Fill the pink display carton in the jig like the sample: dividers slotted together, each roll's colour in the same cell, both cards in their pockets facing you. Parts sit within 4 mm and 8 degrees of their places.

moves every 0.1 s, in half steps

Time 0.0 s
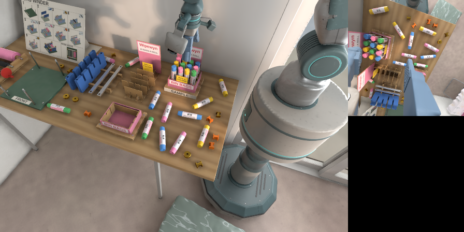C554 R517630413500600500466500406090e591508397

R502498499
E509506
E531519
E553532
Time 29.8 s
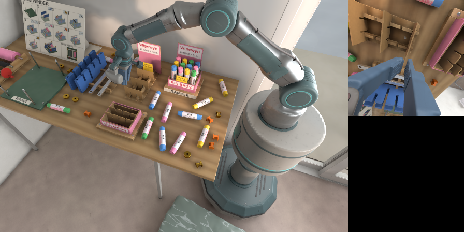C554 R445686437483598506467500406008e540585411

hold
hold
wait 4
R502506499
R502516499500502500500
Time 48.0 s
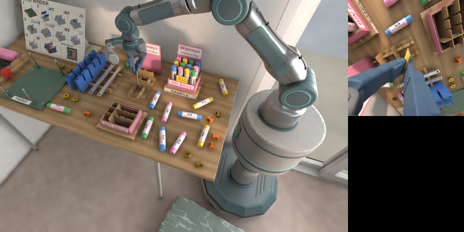C554 R459672440497600502414498449001e548576413

R490500462503426499500
R490498462501426498500
R491500462501426499500
R491500461502426499500
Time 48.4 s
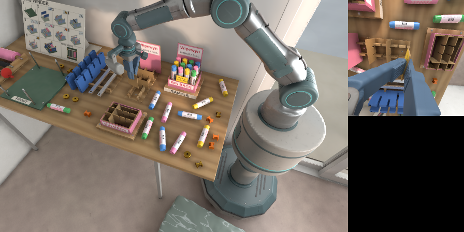C554 R457672432497600502453500412001e547576409

R490500461504424500500
R490500463504424500500
R491500461502426499500
R491500463502426498500
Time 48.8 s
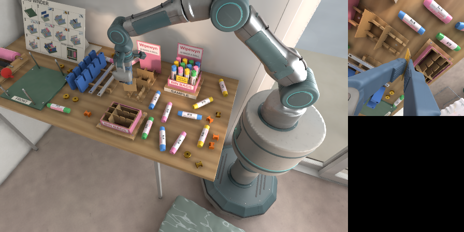C554 R454673423496600502507503400001e545577405

R490500462502426498500
R491500462504426501500
R492498462504426501500
R491498461503426499500
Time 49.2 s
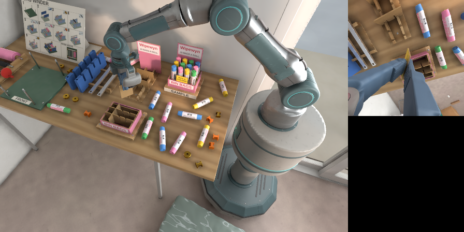C554 R452673415495600503558505419001e544577401

R490500463503426499500
R489500463503426500500
R490498463504426499500
R491498462504426499500
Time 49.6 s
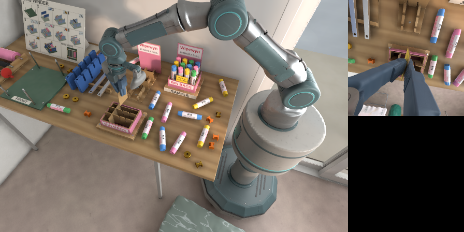C554 R449674407495600503592506461001e543579398

R492500462504426500500
R491500463504426501500
R491500463504426499500
R490500463504426500500
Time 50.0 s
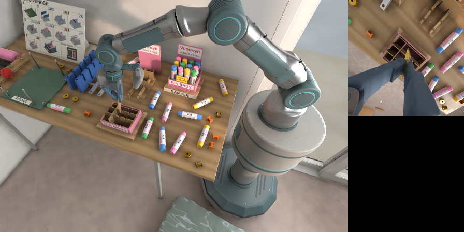C554 R446674399494600503599506515001e541580394

R491500463504426500500
R492498461504426499500
R490498462504426500500
R490500463504426500500
